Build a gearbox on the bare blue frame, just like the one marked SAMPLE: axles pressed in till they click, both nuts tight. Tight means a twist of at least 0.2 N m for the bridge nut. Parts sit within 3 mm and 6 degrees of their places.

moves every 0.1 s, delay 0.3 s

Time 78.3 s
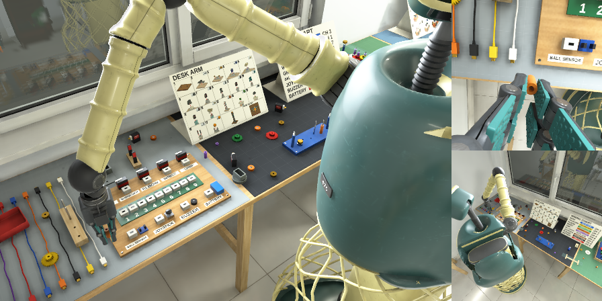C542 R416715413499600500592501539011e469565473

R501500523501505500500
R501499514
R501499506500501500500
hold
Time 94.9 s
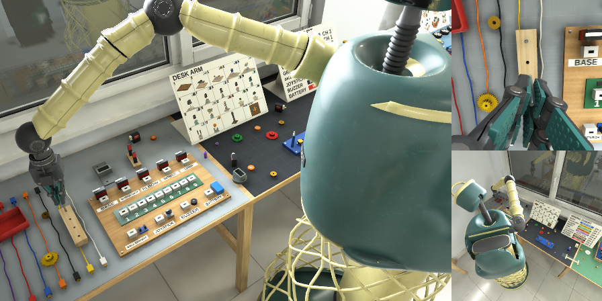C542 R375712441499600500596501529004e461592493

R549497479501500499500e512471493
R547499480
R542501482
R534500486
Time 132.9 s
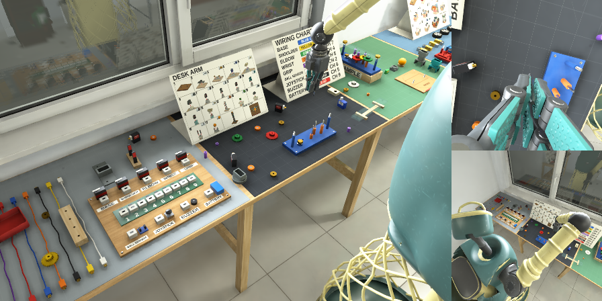C542 R586709581500600501557501418004e661561551

R484511455499498500500
R487520466
R492529478499499500500
R496540490
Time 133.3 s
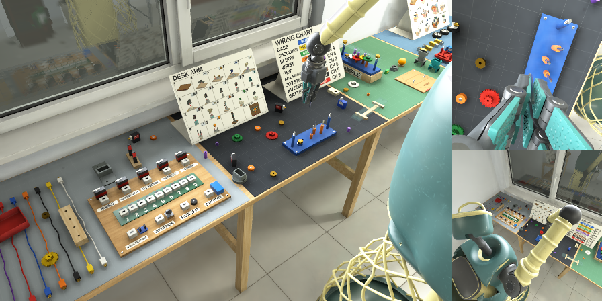C542 R580711562500600501558501419004e648557542

R499546497e476530508
R500542500e480528507
R500533500e482523503
R500522500e487515501
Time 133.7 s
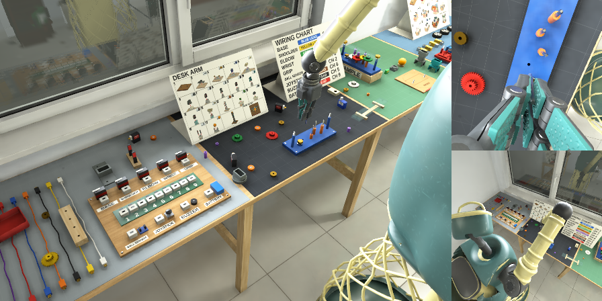C542 R577728554501600500560500420004e637567543

R500514500e492509501
R500507500e496504500
Re498501499
hold
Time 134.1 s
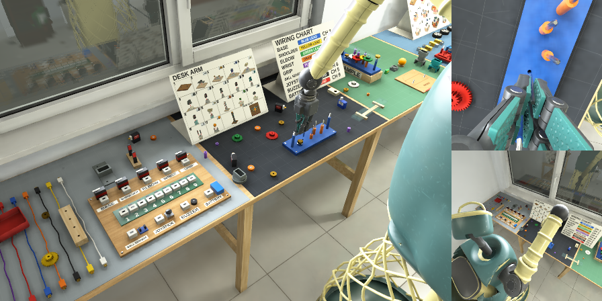C542 R577739554500600500560500420004e631575544

hold
hold
R500502500
R500503499
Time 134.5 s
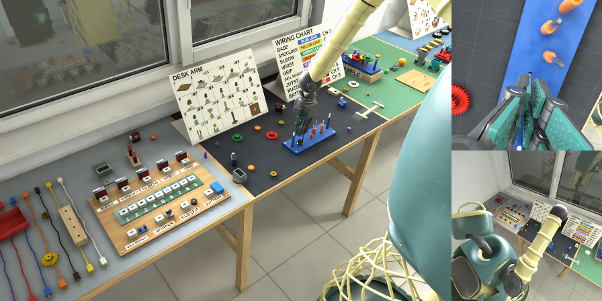C542 R577740554500600500560500420004e630575544

R500503499
R500502500
R500503500
R500503500
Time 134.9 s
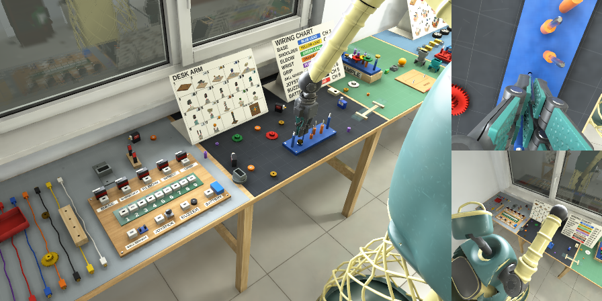C542 R577741554500600500560500420004e630576544

R500504500
R500505500
R500505500
R500505500
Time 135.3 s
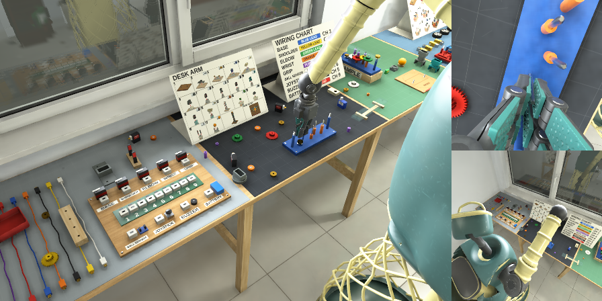C542 R577742554500600500560500420004e629577544

R500504499
R500500500
hold
hold
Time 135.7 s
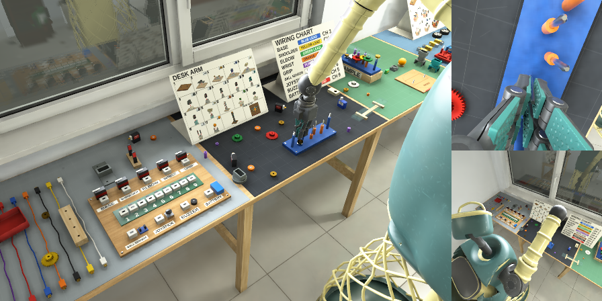C542 R577744554500600500560500420004e628578544

hold
hold
hold
R500500500500500500514
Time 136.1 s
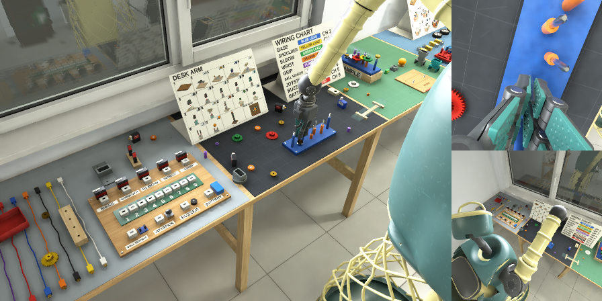C542 R577744554500600500560500420004e628578544

R500500500500500500507
hold
hold
R500496499
R500486499
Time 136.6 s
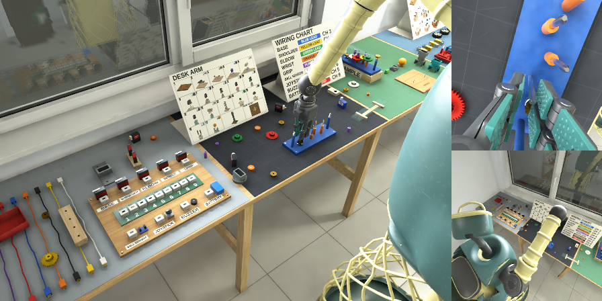C542 R577744554500600500560500420015e628578544

R500475500
R500465500
R502462502500500500516
R508469508500503500500
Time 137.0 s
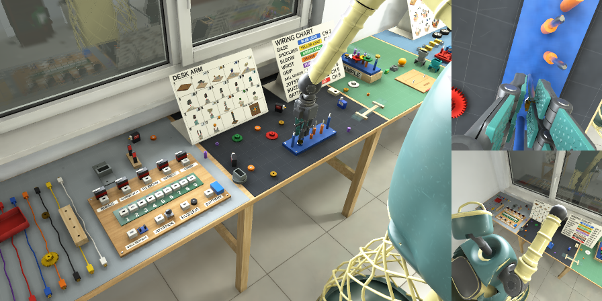C542 R577740554500600500560500420013e631573543

R517479516500507500500
R528488527500509500500
R536493535500511500500
R538497537500512500500
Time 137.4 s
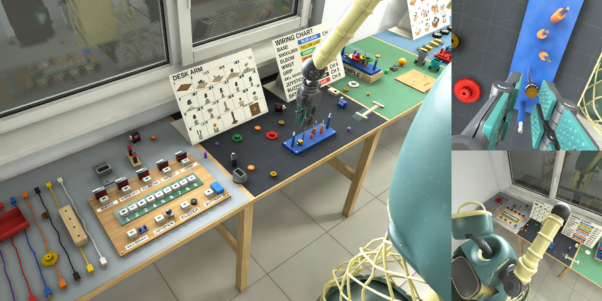C542 R580725556500600501557501418029e640563542

R539499538500512500500
R538500538500512500500
R538500538500512500500e535504515
R539500538500511499500e534505514
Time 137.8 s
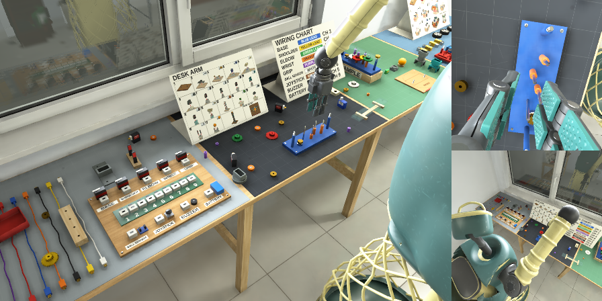C542 R597723574500600501540501408029e655562549

R540500537500511499500
R538499537500512500500
R538500537501512500500
R539500538501512500500
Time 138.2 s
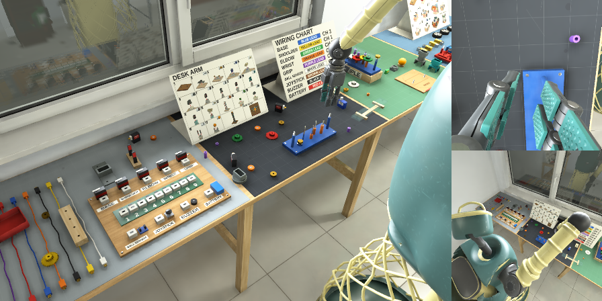C542 R615723591500600500524500403029e670564555

R539500537500512499500
R538500538500512499500
R538500538501512500500
R538499537501512500500
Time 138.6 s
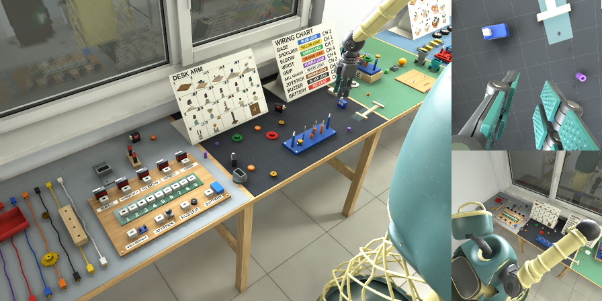C542 R632723607500600500505500400029e683567560

R539499537500511500500e528512507
R538500537500511500500e527514508
R538502537501512500500e523515507
R538505537501512499500e519518508
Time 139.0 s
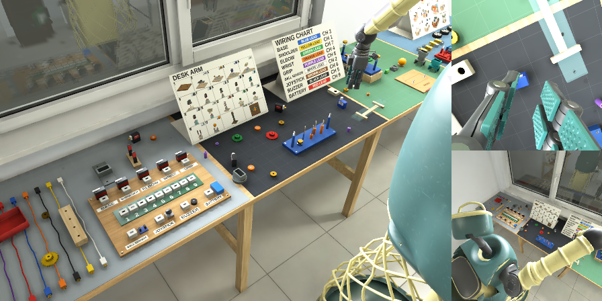C542 R649723624500600500487500401029e696572563

R536511536501512499500e516523509
R532522531500512500500e510529512
R525531524500510500500e504532512
R515534515501508500500
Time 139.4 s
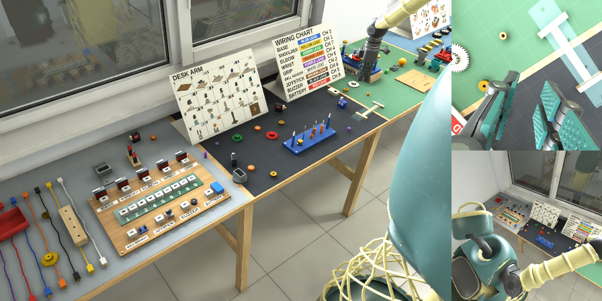C542 R664724639500600500471500404029e705581567

R505531506501506500500
R500522501
R499513499501501500500
R499506499
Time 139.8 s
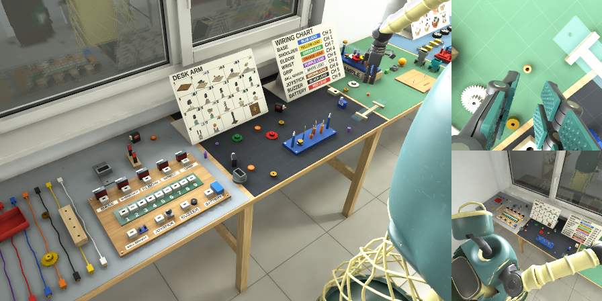C542 R673738648500600499458499409029e706594572

hold
hold
hold
hold
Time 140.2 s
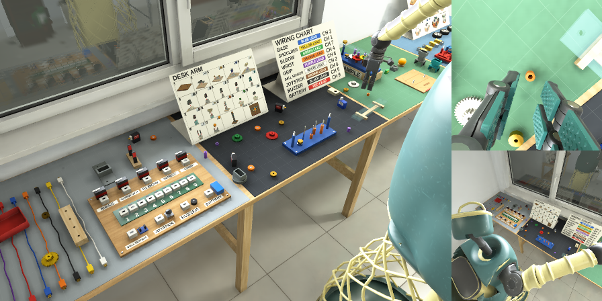C542 R674743648500600500456500410029e705597573

R499507500
R499516500
R500520500
R500519500
R499514500
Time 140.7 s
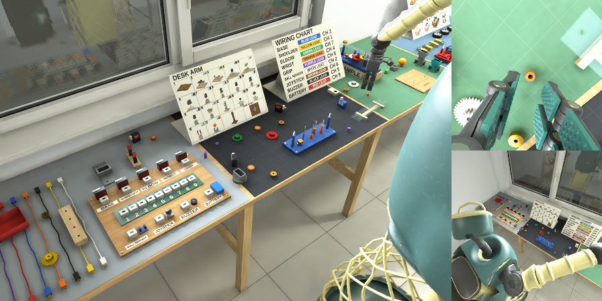C542 R673745648500600500456500410029e704600574

R499509499
hold
R500501499
R500500499500500500479
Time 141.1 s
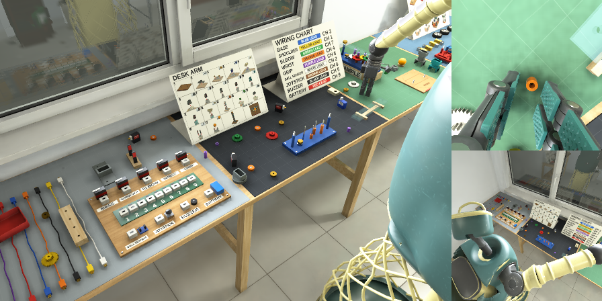C542 R673753649500600500456500410029e703605575

hold
hold
hold
hold
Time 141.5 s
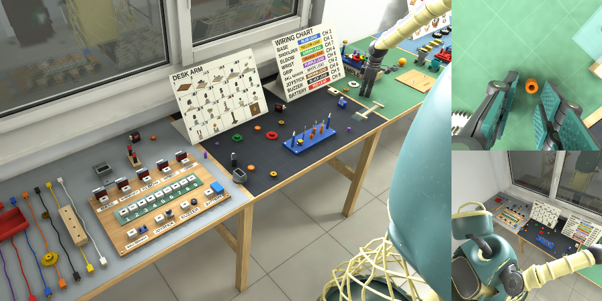C542 R673754648500600500456500410021e703605575

hold
R500488500500500500492
R500474500
R499459499
R496451496500500499500
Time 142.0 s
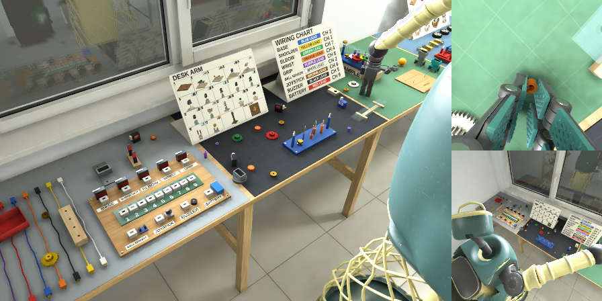C542 R673752648500600500456500410012e703604575

R488450489
R480456481
R471468473e490465486
R464479466e482471488
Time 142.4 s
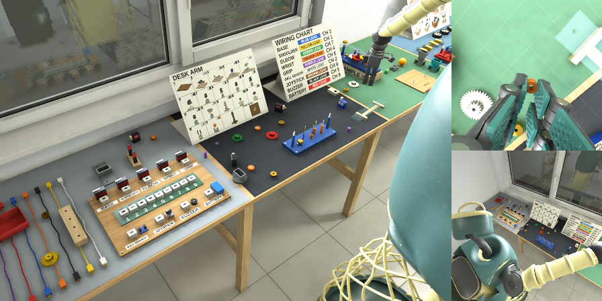C542 R670730645500600501456501410011e704588570

R461490463
R459496463
R459499462
R459499462
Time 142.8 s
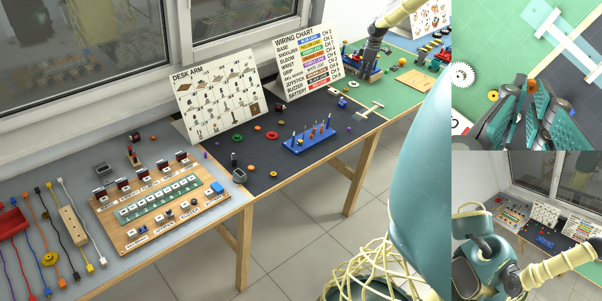C542 R654723631500600501456501410011e696574564

R459499462
R460499462
R460500462
R460500462
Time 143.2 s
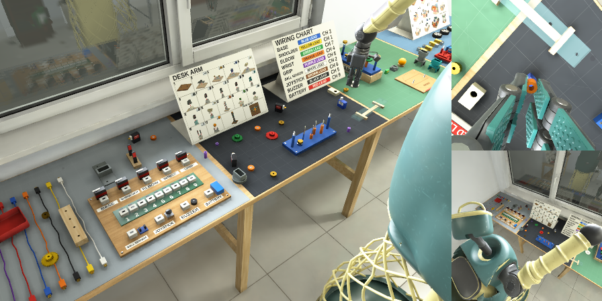C542 R639722616500600501456501410011e681567559

R460500463
R460500463
R460499463
R460499462
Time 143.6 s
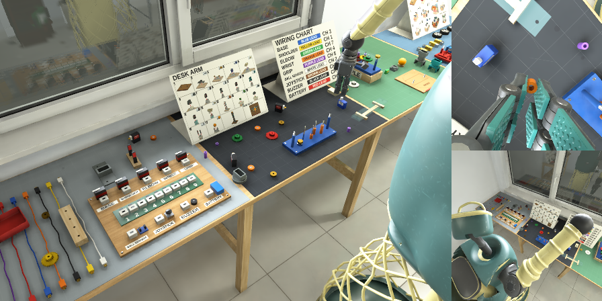C542 R621722599500600501456501410011e664562552

R460500462e468496483
R460501462
R460501463
R460501463
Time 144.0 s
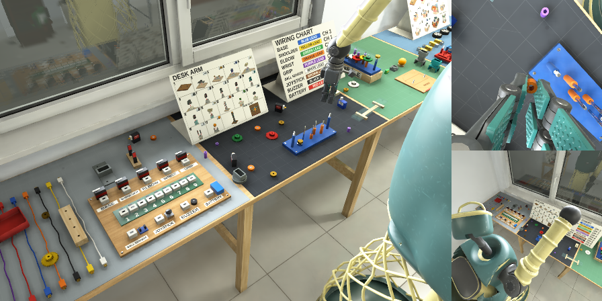C542 R603722582500600501456501410011e648560544

R461502464
R464506466
R472512474
R481516483
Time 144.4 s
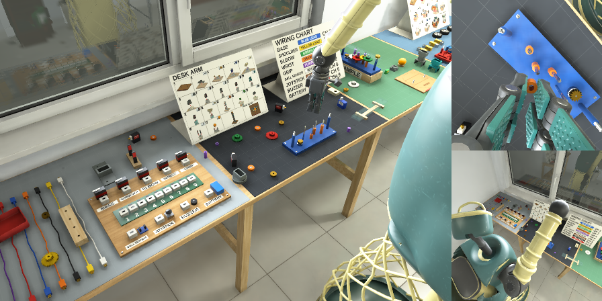C542 R583723564500600501456501410011e633559534

R490516492
R497513497
R501507499
R501502500
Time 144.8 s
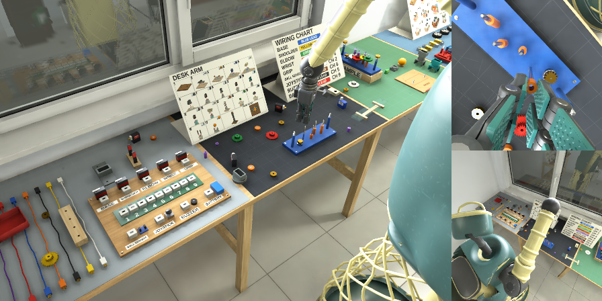C542 R576729558500600500456500410011e623564530

hold
R500500500
hold
hold
hold
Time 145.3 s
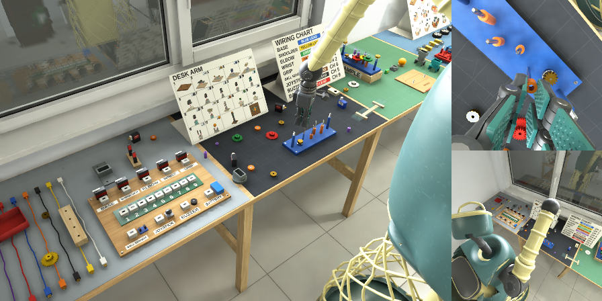C542 R576731558500600500456500410011e622565531

R501500500
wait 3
R500502500500500500508
R500504500
R500505500
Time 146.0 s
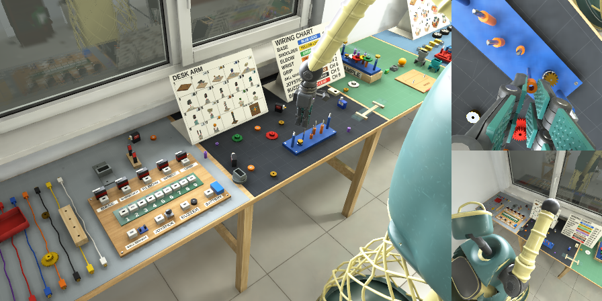C542 R577731558500600500456500410011e623565531

R500506500
R500510500
R500516500
R500523500
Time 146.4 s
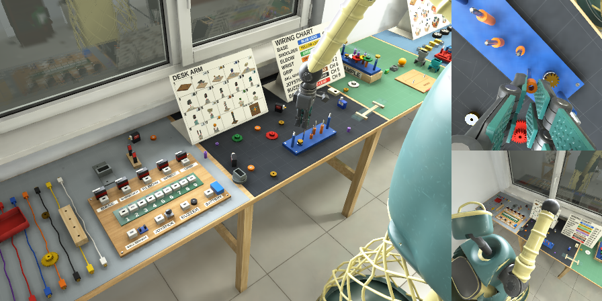C542 R577734558500600500456500410012e622567531

R499528500
R499526500
R500521499
R500514499
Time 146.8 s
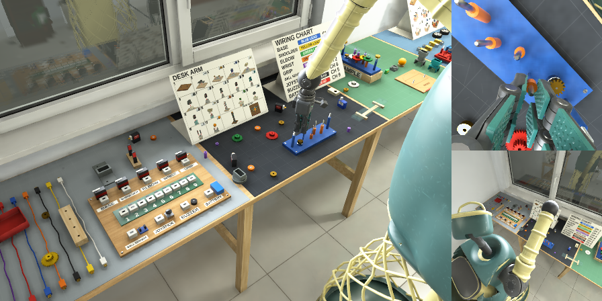C542 R577744558500600500456500410012e618575534

R500508499
R500504499
hold
hold
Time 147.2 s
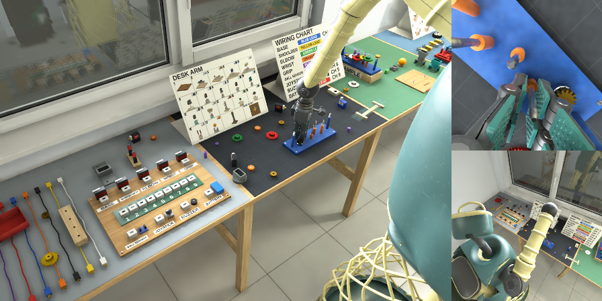C542 R577750558500600500456500410012e615580535

R500500500500500500514
R500500500500500500508
hold
R500501499
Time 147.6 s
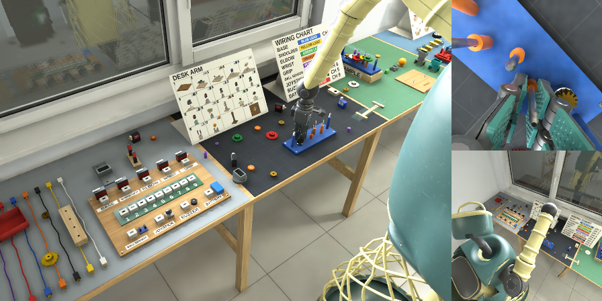C542 R577750558500600501456501410016e615581535

R501499500
R500489500
R500476500
R500462500
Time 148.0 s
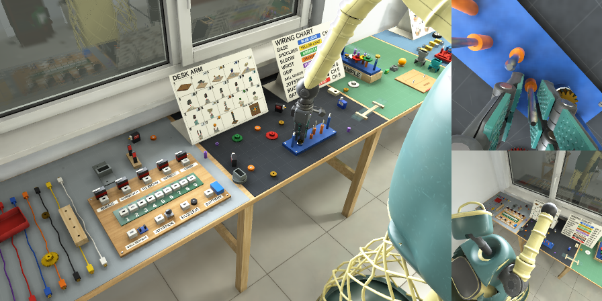C542 R577750558500600500456500410020e615580535

R500454500500500500540
R502457502500499500540
R505465506500498500540
R514477518499495499528
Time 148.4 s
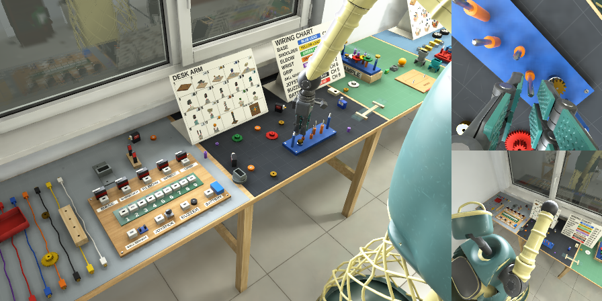C542 R577735558500600501456501410022e620568531

R524486532499491500500
R531494540499489500500
R534497543500489500500e542505531
R533498543500489500500
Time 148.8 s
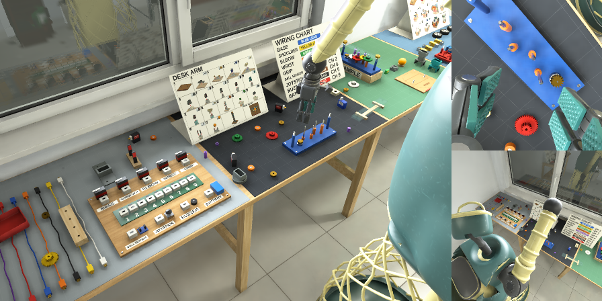C542 R584723568500600500466500406069e632561535

R533499543500488500500
R534500543501488500500
R535500544501489500500
R534499543500489499500
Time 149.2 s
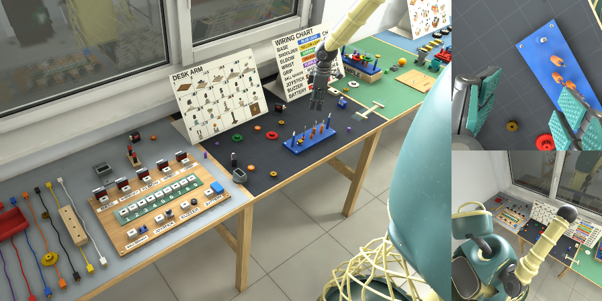C542 R597723585500600500481500402069e651564548

R534499543500488499500
R534500543501488500500
R534500543501489500500
R533500543500489500500
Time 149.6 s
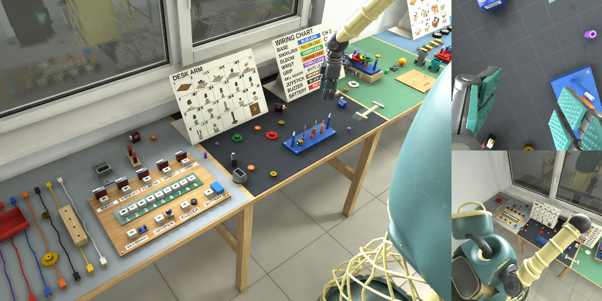C542 R615723607500600500501500400069e669569558

R533500543500488500500
R534500544501488500500
R534500543501489500500e533522511
R533499543501489500500e531523510
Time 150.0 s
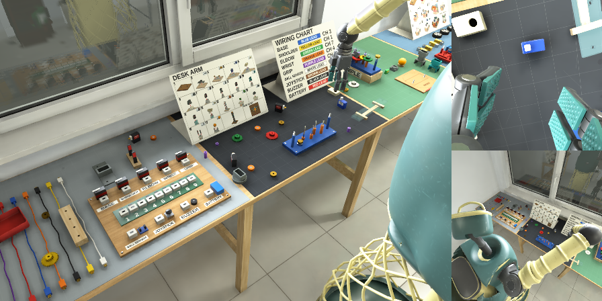C542 R628723624500600500517500401069e686577565

R534500543501489500500e527524509
R533500544501488500500e523525508
R534501543500488499500e519527508
R533504543500489500500
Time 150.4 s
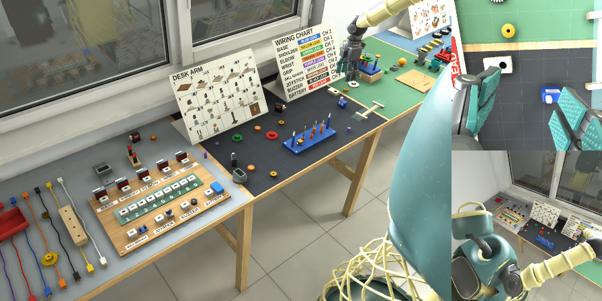C542 R643723643500600500534500406069e700588570

R532510542501489500500
R529521537501489500500
R522530529501489500500
R513535517501492500500
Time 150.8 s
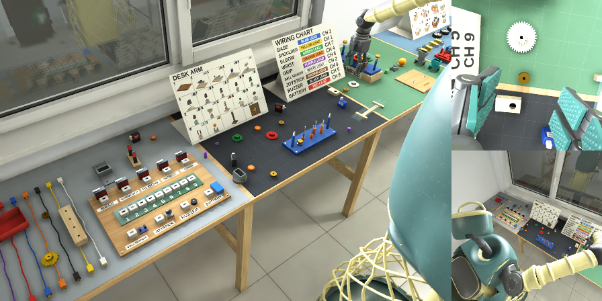C542 R660726665500600499552499415069e707602574

R504534507502495500500
R499526501
R497516499
R498507498
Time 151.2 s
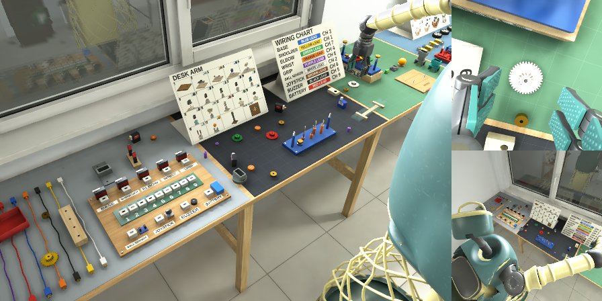C542 R666739671500600499561499421069e705618577

R499501499500500500500
hold
hold
hold
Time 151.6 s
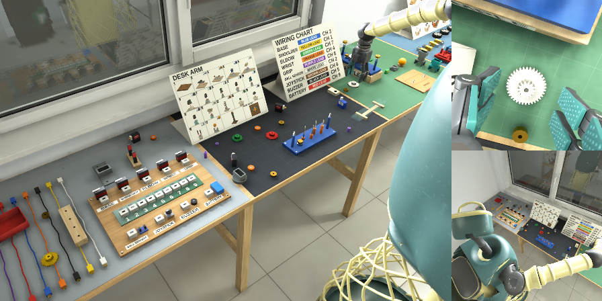C542 R665744671501600500561500421069e704621578

hold
R499499499
R498499499
hold
R499499500
hold
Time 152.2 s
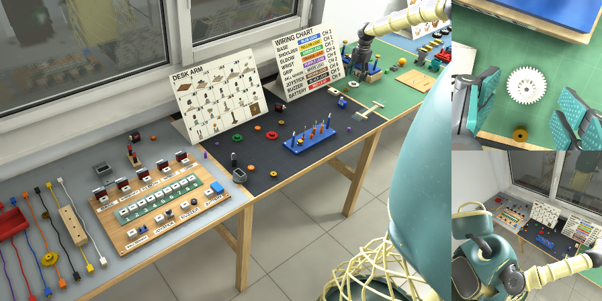C542 R665744671501600500561500421069e704621578

hold
R500507499
R500515499
R499520500
R499519500
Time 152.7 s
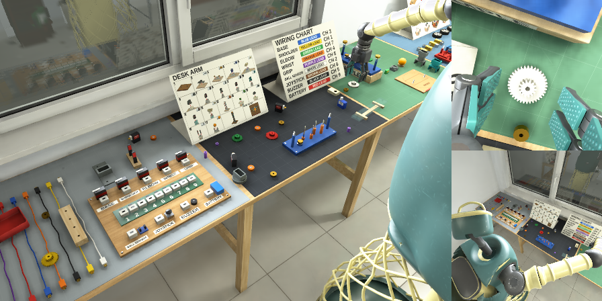C542 R665744671500600500561500421069e704622578

R500514499
R501508499
hold
R500501499
